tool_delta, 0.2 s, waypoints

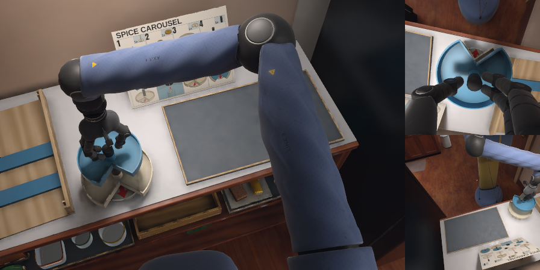R -287 1115 617, 0 100 0, -90 -1 -44, 37, tips 0 -30 177, 15 29 178, -15 29 179. Base. Camera 1339, 0 86 51, 100 0 0

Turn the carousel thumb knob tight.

R498501499500499449499t500499500i500499500m500500500 B500500500
